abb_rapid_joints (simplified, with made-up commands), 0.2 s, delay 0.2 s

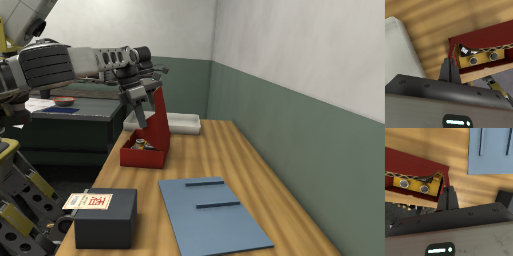R joints 110 41 -97 110 -90 86 51, 463 -143 163, 30 -2 -95, 29 -95 11, 2. L joints 83 29 -63 95 -107 101 20, 513 104 164, 29 -9 -95, -63 -77 -11, 2. Torso joints 318. Base. Camera 457 -990 411, 19 94 -29, 98 -17 7
T_ROB_R: MoveAbsJ [109.9,40.5,-96.6,109.6,-90.4,85.5,51.1], v10, fine, tool0;
T_ROB_R: g_MoveTo 2.0;
T_ROB_L: MoveAbsJ [83.3,29.2,-63.4,95.1,-106.7,100.9,19.9], v10, fine, tool0;
T_ROB_L: g_MoveTo 2.1;
Set_torso [317.8];
Set_base [0.0,0.0,0.0];

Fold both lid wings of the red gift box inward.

T_ROB_R: MoveAbsJ [110.2,36.5,-98.7,117.6,-99.9,85.7,88.1], v200, fine, tool0;
T_ROB_R: g_MoveTo 0.0;
T_ROB_L: MoveAbsJ [78.8,30.8,-63.0,108.1,-116.0,99.3,52.7], v300, fine, tool0;
T_ROB_L: g_MoveTo 0.0;
Set_base [0.1,0.0,0.0];
